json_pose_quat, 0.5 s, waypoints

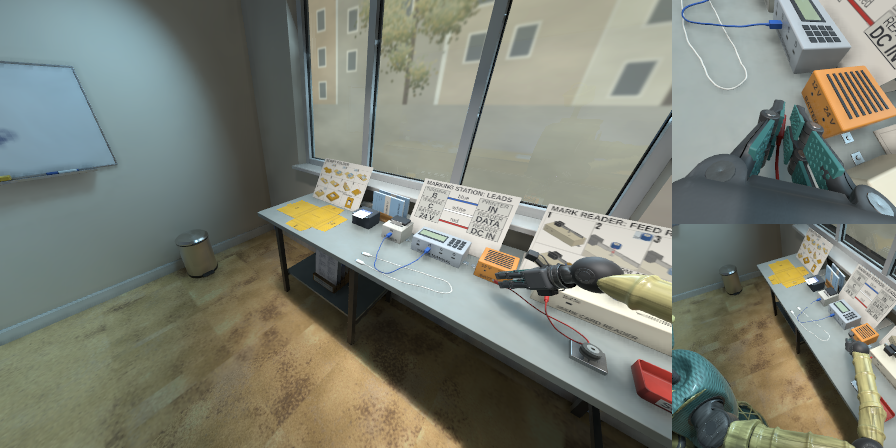R 887 -264 96, 53 50 -69, 67 -74 -2, 11. Base. Camera 134 34 621, 81 35 -48, 39 -92 0
{"arm": {"position": [0.887, -0.264, 0.096], "rotation": [0.152, -0.859, -0.326, -0.364], "gripper": 0.011}, "base": [0.000, 0.000, 0.000]}

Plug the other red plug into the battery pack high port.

{"arm": {"position": [0.890, -0.259, 0.102], "rotation": [0.066, -0.909, -0.168, -0.376], "gripper": 0.000}}
